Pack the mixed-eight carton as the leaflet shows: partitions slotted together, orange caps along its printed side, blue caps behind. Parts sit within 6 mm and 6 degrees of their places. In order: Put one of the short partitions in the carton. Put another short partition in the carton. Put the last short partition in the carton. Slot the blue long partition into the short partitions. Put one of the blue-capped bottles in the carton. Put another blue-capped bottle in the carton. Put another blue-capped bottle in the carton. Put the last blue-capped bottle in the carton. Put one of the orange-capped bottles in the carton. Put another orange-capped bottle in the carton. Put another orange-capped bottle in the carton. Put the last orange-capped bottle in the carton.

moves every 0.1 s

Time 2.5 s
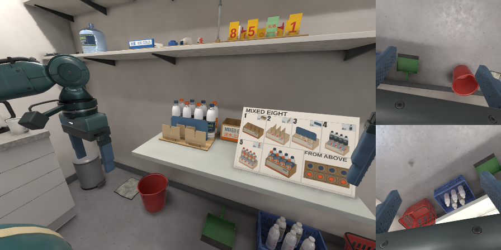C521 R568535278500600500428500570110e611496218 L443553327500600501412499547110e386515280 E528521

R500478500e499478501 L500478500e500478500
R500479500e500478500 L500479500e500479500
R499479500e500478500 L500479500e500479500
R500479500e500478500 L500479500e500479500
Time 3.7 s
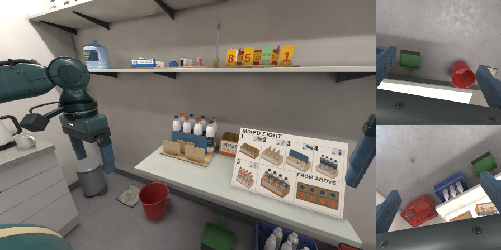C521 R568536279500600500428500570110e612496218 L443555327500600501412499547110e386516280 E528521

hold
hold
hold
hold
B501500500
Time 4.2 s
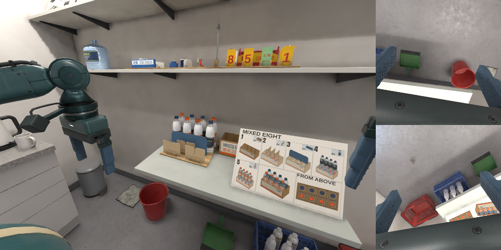C521 R568536279500600500428500570110e612496218 L443555327500600501412499547110e386516280 E528521

B505503502
B512507505
B520511508
B527515510
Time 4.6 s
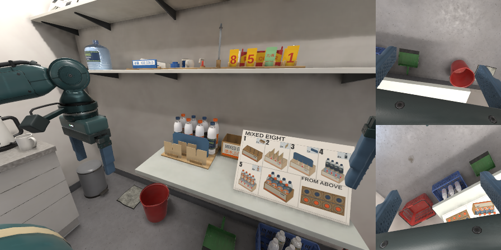C520 R568536279500600500428500570110e612496218 L443555327500600501412499547110e386516281 E528521

B534518513
B540522516
B546526518
B551529520
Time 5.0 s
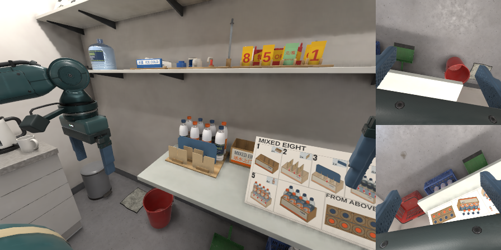C520 R568536279500600500428499570110e611496222 L443554327500600501412499547110e385516283 E528521

B555531522
B558533523
B561534524
B562535524
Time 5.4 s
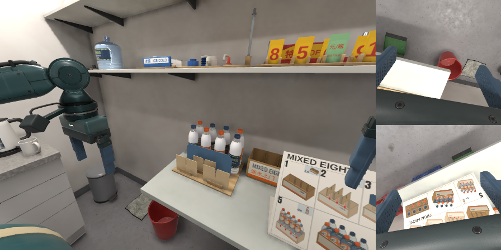C521 R568536279500600500428500570110e611496218 L443555327500600501412499547110e385516280 E528521

B563536525
B562536524
B561535524
B559533523
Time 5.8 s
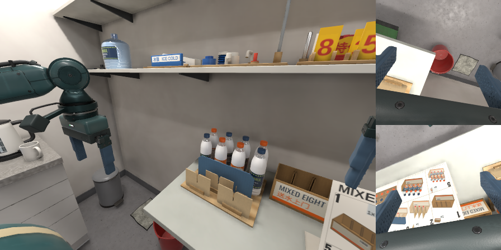C521 R568536279500600500428500570110e611496222 L443555327500600501412499547110e385516283 E528521

B556531522
B553529521
B548527519
B542524517
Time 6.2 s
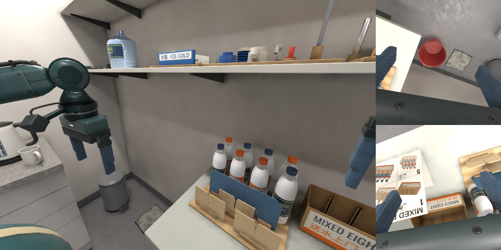C521 R568536278500600500428500570110e611496217 L443555327500600501412499547110e385516280 E528521

B536520514
B529516511
B522512508
B515508506
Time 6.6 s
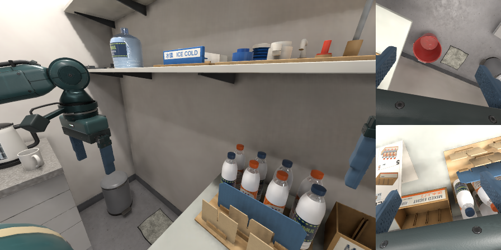C521 R568536278500600500428500570110e611496217 L443555327500600501412499547110e385516280 E528521

B507504503
hold
hold
hold
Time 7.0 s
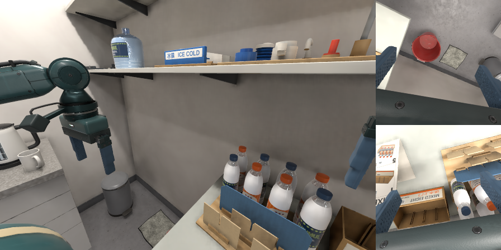C520 R568536279500600500428500570110e612496218 L443555327500600501412499547110e386516280 E528521

hold
hold
hold
hold
E489504
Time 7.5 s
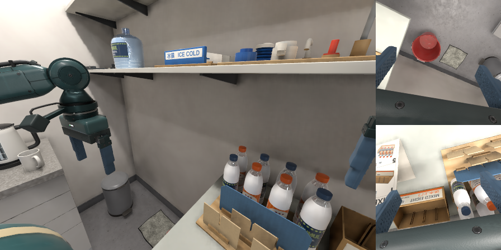C521 R568536279500600500428500570110e612496218 L443555327500600501412499547110e386516280 E528521

E463514
E429526
E397539
E376546
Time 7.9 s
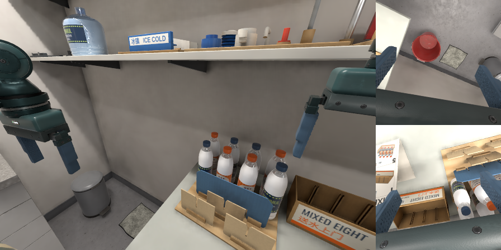C524 R558535290500600500417500556110e611495237 L426553315499600501405499531110e378514259 E518524

E370549
E379545
E405535
E442521
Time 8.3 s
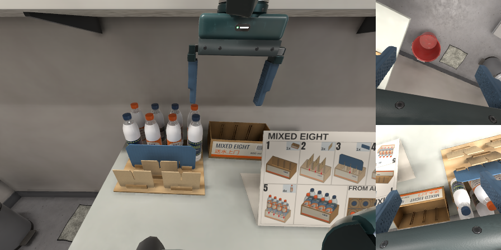C537 R515530312500600500400500501110e588490298 L390548261499600500404499474110e381510188 E484537

hold
hold
hold
hold
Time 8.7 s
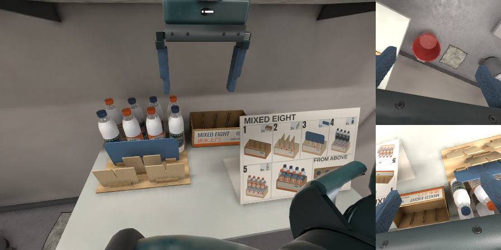C539 R507529313500600500400500492110e581489306 L388548250499600500407499464110e385509177 E479539

hold
hold
R497508500499504500460
R493517501499509500460
R490524502498514499460
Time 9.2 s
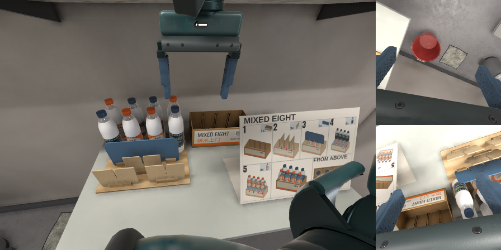C539 R505534314500600499400500500095e580490307 L388548250499600500407499464110e385509177 E479539

R489526502497517500460
R489526501496518501460e493501504
R490525502497519501460
R490522502497519501464
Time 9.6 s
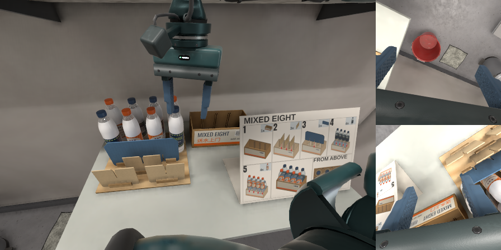C539 R500545314499600494404500528059e577490309 L388548250499600500407499464110e385509177 E479539

R490520502497519501500
R491520503497518501500
R491519503497518502500
R490520503497519502500e495501502
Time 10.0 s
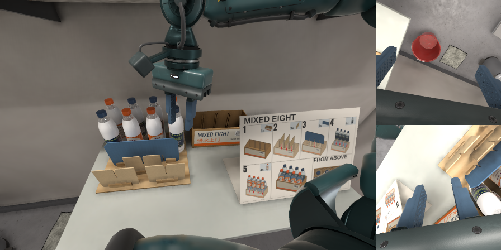C539 R496553315494599491415500552036e575492311 L388548250499600500407499464110e385509177 E479539

R490520503498519502500e494500502
R489523504498519502500e493502504
R487525505497518503500e492503506
R486527506497519503500
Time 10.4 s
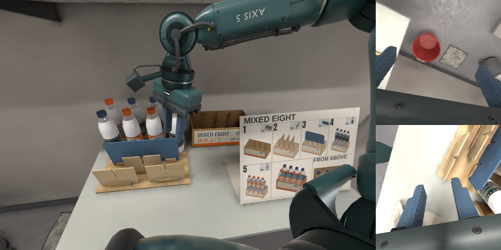C539 R491564317488599489433500574036e571492313 L388548250499600500407499464110e385509177 E479539

R486528506498519503500
R486529506499518503500
R485529507499519503500
R485528508499519503500
